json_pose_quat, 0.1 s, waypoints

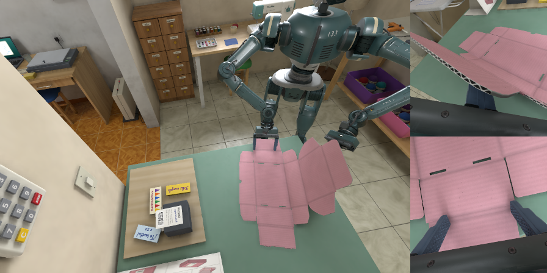R 475 -107 818, 46 11 -88, 23 -97 0, 100. L 576 147 980, 78 -39 -49, -61 -66 -44, 0. Base. Camera 1156 -135 1727, -57 -27 -78, -34 94 -8
{"right": {"position": [0.475, -0.107, 0.818], "rotation": [0.029, -0.963, -0.113, -0.244], "gripper": 0.100}, "left": {"position": [0.576, 0.147, 0.980], "rotation": [0.014, -0.759, 0.410, -0.505], "gripper": 0.000}, "base": [0.000, 0.000, 0.000]}

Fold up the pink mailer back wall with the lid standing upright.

{"right": {"position": [0.474, -0.107, 0.807], "rotation": [0.035, -0.964, -0.117, -0.236]}, "left": {"position": [0.591, 0.100, 0.951], "rotation": [-0.006, -0.758, 0.437, -0.485]}, "base": [0.000, 0.000, -0.001]}
